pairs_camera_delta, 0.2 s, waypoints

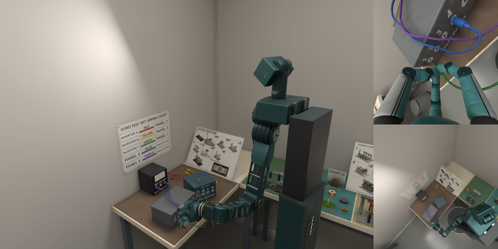R -25 463 1132, -52 60 61, 64 75 -19, 0, tips 0 0 143, 10 6 149, -10 6 150. Base. Camera 867, -4 -95 -31

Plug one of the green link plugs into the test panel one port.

position x=-1 y=+8 z=+3 rotation rx=-0.1 ry=-0.1 rz=+0.0 grip=+24 thumb thumb_x=+0 thumb_y=+7 thumb_z=-5 index index_x=-35 index_y=-16 index_z=-31 middle middle_x=+35 middle_y=-16 middle_z=-32 | base forward=+0 left=+0 turn_left=+0.0
